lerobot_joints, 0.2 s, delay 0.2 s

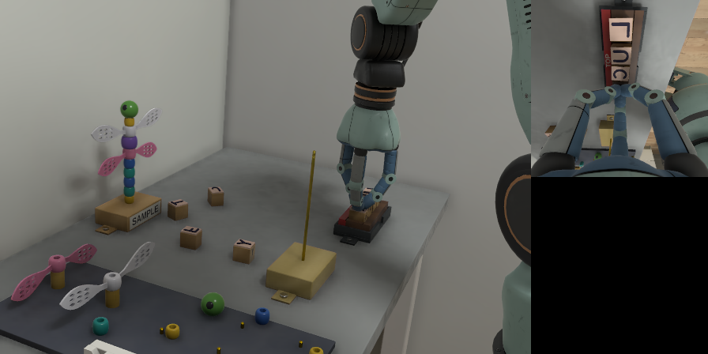R joints 38 2 130 12 38 157, 254 -209 56, 2 -1 -100, -91 41 -2, 0, tips 0 -5 145, 5 5 145, -6 5 146. Torso joints 148. Base. Camera -33 668 407, 43 -84 -34, -87 -48 7
{"j1.pos": 38.4, "j2.pos": 2.2, "j3.pos": 130.2, "j4.pos": 11.6, "j5.pos": 38.2, "j6.pos": 157.2, "grip.pos": 0, "thumb_x.pos": 0.0, "thumb_y.pos": -4.6, "thumb_z.pos": 145.3, "index_x.pos": 5.5, "index_y.pos": 4.9, "index_z.pos": 145.3, "middle_x.pos": -6.1, "middle_y.pos": 4.9, "middle_z.pos": 146.2, "t1.pos": 148.3, "forward.pos": 0.0, "left.pos": 0.0, "turn_left.pos": 0.0}

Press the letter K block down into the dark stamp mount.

{"j1.pos": 39.7, "j2.pos": 0.4, "j3.pos": 128.3, "j4.pos": 10.8, "j5.pos": 42.7, "j6.pos": 157.0, "grip.pos": 0, "thumb_x.pos": 0.0, "thumb_y.pos": 3.7, "thumb_z.pos": 141.1, "index_x.pos": -5.7, "index_y.pos": -3.0, "index_z.pos": 139.0, "middle_x.pos": 5.4, "middle_y.pos": -3.3, "middle_z.pos": 139.0, "t1.pos": 147.7, "forward.pos": -0.1, "left.pos": -0.2, "turn_left.pos": 0.0}
